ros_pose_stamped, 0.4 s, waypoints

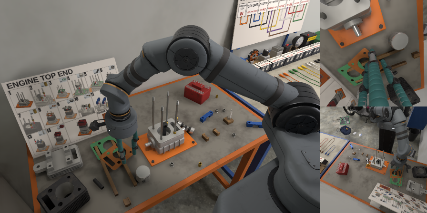R 506 243 46, 0 0 -100, -94 -35 0, 45. Base. Camera 35 383 684, 65 -39 -65, -50 -86 2
pose: {position: {x: 0.5056, y: 0.2425, z: 0.0460}, orientation: {x: 0.820, y: -0.572, z: 0.000, w: 0.002}}
gripper: {position: 0.0453}
base: {forward: 0.0000, left: 0.0000, turn_left: 0.000}

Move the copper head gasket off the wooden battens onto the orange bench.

pose: {position: {x: 0.5064, y: 0.2416, z: 0.0228}, orientation: {x: 0.821, y: -0.571, z: 0.000, w: 0.000}}
